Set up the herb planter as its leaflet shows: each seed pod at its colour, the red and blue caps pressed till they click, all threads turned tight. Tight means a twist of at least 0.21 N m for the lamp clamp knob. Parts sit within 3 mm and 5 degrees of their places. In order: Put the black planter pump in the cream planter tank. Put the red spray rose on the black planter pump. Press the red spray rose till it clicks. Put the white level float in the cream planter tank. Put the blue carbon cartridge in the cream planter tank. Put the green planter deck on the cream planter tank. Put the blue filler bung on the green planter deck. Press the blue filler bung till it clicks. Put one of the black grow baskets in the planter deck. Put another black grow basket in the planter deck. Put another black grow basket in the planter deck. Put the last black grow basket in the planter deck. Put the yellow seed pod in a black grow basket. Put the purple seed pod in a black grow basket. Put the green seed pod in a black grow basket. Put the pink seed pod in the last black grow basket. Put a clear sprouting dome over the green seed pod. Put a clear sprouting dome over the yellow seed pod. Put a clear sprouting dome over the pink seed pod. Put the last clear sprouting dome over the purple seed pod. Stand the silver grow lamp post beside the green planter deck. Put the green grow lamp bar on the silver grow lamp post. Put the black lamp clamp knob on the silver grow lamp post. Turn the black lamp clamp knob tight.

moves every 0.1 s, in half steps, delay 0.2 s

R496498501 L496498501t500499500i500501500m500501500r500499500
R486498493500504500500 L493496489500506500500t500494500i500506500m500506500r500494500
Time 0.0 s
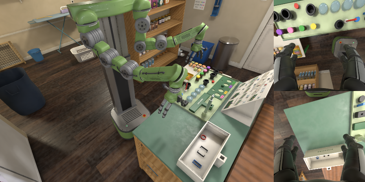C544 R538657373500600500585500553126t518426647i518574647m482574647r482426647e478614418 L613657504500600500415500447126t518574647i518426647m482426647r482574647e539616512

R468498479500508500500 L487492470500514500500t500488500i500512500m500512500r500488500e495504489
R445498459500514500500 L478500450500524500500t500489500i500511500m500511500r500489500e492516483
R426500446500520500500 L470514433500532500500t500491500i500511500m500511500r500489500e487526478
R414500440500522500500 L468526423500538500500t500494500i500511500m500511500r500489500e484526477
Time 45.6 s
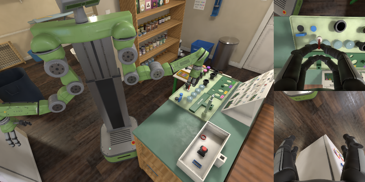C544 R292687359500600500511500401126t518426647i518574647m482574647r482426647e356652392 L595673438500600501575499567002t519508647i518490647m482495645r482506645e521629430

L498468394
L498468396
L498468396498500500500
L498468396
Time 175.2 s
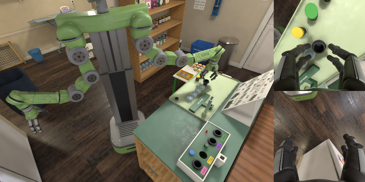C544 R316687380500600500512500401126t518426647i518574647m482574647r482426647e379652414 L643691479500600500599500485046t519531647i518469647m482469646r482531646e568628463

hold
hold
L500498498
hold
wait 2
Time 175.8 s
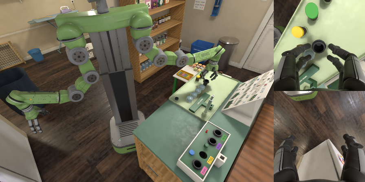C544 R316687380500600500512500401126t518426647i518574647m482574647r482426647e379652414 L643691479500600500599500486046t519531647i518469647m482469646r482531646e568628463

L496506501
L496516499
L496524499
L498526500
L498524500
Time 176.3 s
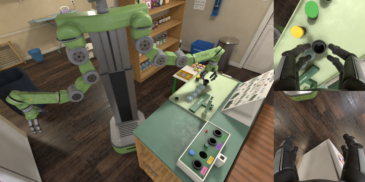C544 R316687380500600500512500401126t518426647i518574647m482574647r482426647e379652414 L643693479500600500599500486046t519531647i518469647m482469646r482531646e568629463

L498518500
L498510500
hold
hold
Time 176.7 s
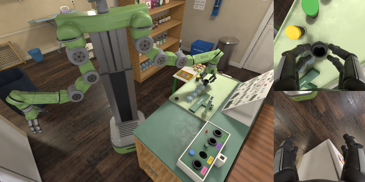C544 R316687380500600500512500401126t518426647i518574647m482574647r482426647e379652414 L643699479500600500599500486046t519531647i518469647m482469646r482531646e568630463

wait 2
Lt500493499i500506499m500505500r500495500
Lt500488499i500512499m500511500r500489500
Lt500488500i500512500m500512500r500488500
Lt500498499i500503499m500503499r500497499
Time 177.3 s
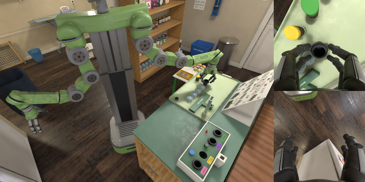C544 R316687380500600500512500401126t518426647i518574647m482574647r482426647e379652414 L643699479500600500599500486035t519525646i518474646m482473646r482527647e568630463

Lt500496498i500507498m500506498r500494498
Lt499497499i500505498m500502499r500498499
Lm500503500
Li500505499r500497500
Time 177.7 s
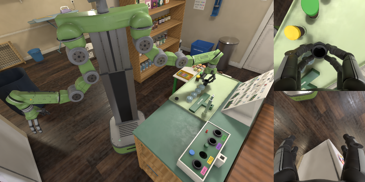C544 R316687380500600500512500401126t518426647i518574647m482574647r482426647e379652414 L643699479500600500599500486029t519522646i518477646m482478646r482522646e568630463

Lt500496499m500503499r500497499
Li500506499m500504499r500496499
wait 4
L499476496
L497454488
L495438462
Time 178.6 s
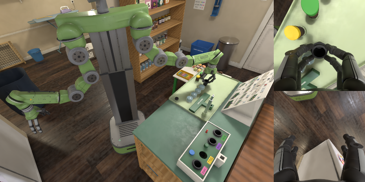C544 R316687380500600500512500401126t518426647i518574647m482574647r482426647e379652414 L643695478500600500599500486028t518522647i518477647m482478646r482522646e567630462

L491436434t500495498i500507498m500505498r500495499
L490442412i500508497m500506498
L489454402t500494498i500509497m500507498r500494498
L490458398
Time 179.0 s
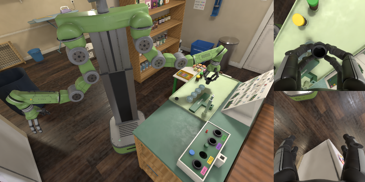C544 R316687380500600500512500401126t518426647i518574647m482574647r482426647e379652414 L641684466501600500599499486028t519521646i518477646m482479646r482522646e565629456

L490460396
L488462396
L486462398
L488460398
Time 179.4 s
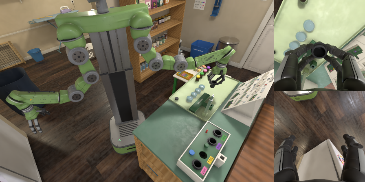C544 R316687380500600500512500401126t518426647i518574647m482574647r482426647e379652414 L639675441500600501599500486028t519521646i518477646m482479646r482522646e564628446

L488460398t500496499i500507499m500505499
L486462396t500497499i500506499m500503499r500496499
L482466397
L478466398i500506498m500504499
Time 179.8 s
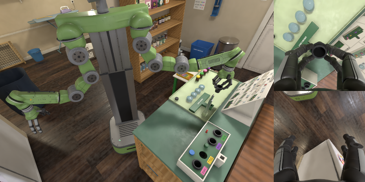C544 R316687380500600500512500401126t518426647i518574647m482574647r482426647e379652414 L637668421500600501599500486028t519521646i518477647m482479646r482522646e564624435

L474470399
L468474401
L462480400
L458484401
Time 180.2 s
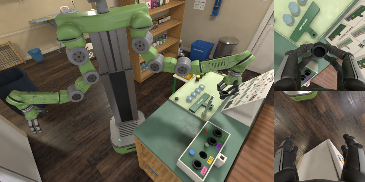C544 R316687380500600500512500401126t518426647i518574647m482574647r482426647e379652414 L630661395500600501599500486028t519522646i518477646m482479646r482522646e562620425

L453488404
L447492408
L441496407
L438502410
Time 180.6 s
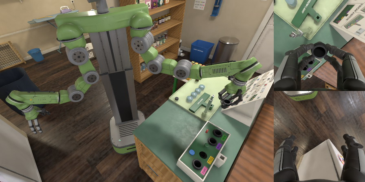C544 R316687380500600500512500401126t518426647i518574647m482574647r482426647e379652414 L620659374500600501599500486028t519522646i518477646m482479646r482522646e558619414

L435506415
L431508418
L429510418
L429512418
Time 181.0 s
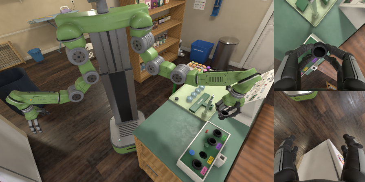C544 R316687380500600500512500401126t518426647i518574647m482574647r482426647e379652414 L608661357500600501599500486028t519522646i518477646m482479646r482522646e552621405

L428512420
L428512420
L428512420
L430516420
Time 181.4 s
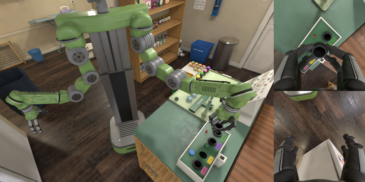C544 R316687380500600500512500401126t518426647i518574647m482574647r482426647e379652414 L592664339500600501599500486028t519522646i518477646m482479646r482522646e545622395

L433520423t500495499i500507498m500505499r500495499
L441532434i500508497m500506498r500494498
L453546447r500493498
L473546472
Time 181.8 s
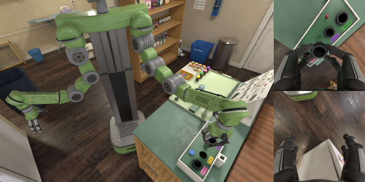C544 R316687380500600500512500401126t518426647i518574647m482574647r482426647e379652414 L576670320500600501599500486028t519521646i518477646m482479646r482522646e539622386

L490538492
L498522500i500508498
Lt500497499i500506499m500503499r500496499
L501498504
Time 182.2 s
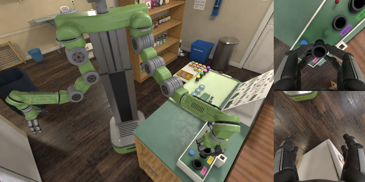C544 R316687380500600500512500401126t518426647i518574647m482574647r482426647e379652414 L574677317500600501599500486028t519521646i518477646m482479646r482522646e537624384

hold
hold
hold
hold
hold
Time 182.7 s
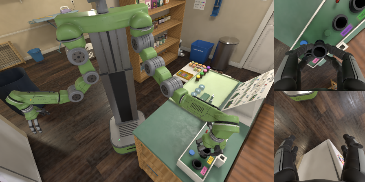C544 R316687380500600500512500401126t518426647i518574647m482574647r482426647e379652414 L574677317500600500599500486028t519522646i518477647m482479646r482522646e537624384

hold
L501498504
hold
L501498504
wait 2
L500506502
L502514500
L502520501
L500526502
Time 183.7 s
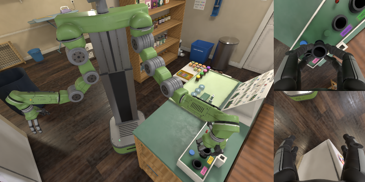C544 R316687380500600500512500401126t518426647i518574647m482574647r482426647e379652414 L574678318500600500599500486028t519522646i518477647m482479646r482522646e537624384

L500536502
L499542502
L499534504
L500522502
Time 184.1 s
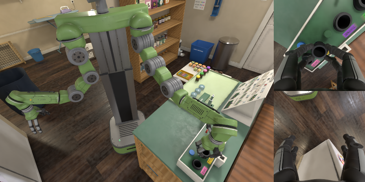C544 R316687380500600500512500401126t518426647i518574647m482574647r482426647e379652414 L574685317500600501599500486028t519522646i518477647m482479646r482522646e537626385

L500512502i500506498
hold
hold
Lt500498499i500503499m500502499r500498499
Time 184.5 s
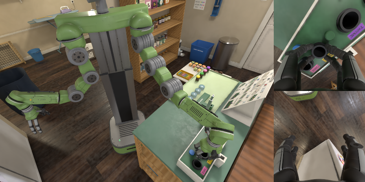C544 R316687380500600500512500401126t518426647i518574647m482574647r482426647e379652414 L574690317500600500599500486028t519522646i518477646m482479646r482522646e537626385

Lt500499500i500500501m500500501r500499500
Lt500501500i500499500m500499500r500501500
L501498504t500502500i500498500m500498500r500502500
Lt500503500i500497500m500497500r500503500
L500498502t500503500i500497500m500496500r500504500
Lt500507500i500493500m500493500r500507500
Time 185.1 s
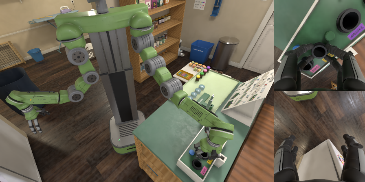C544 R316687380500600500512500401126t518426647i518574647m482574647r482426647e379652414 L574690318500600500599500486032t519524646i518475646m482477646r482524646e537626385

hold
Li500496500m500495500
hold
hold
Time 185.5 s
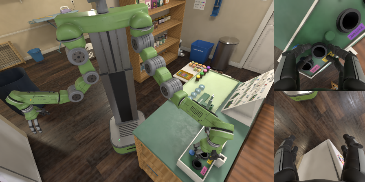C544 R316687380500600500512500401126t518426647i518574647m482574647r482426647e379652414 L574690317500600500599500486046t519531646i518469647m482469646r482531646e537626385

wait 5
L499476504t499495500i500505500m500504500r500496500
L501454512500498500500
L504450542500494500500t500495500i500505500m500504500r500496500
L507458574500490500500t500496500i500504500m500504500r500496500
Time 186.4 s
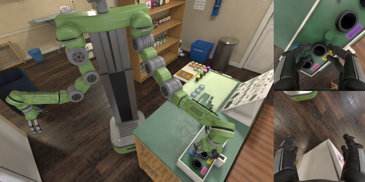C544 R316687380500600500512500401126t518426647i518574647m482574647r482426647e379652414 L574685318500600500599500487039t518527646i518472647m482472646r482528646e537627385

L511474598500486502500t500496499i500505499m500505499r500495499
L513490608502486501500t500487496i500519494m500519495r500481495
L514500612502486501500t500499500i500502500m500502500r500498500
L514504612502484501500t500504502i500496502m500497502r500504502
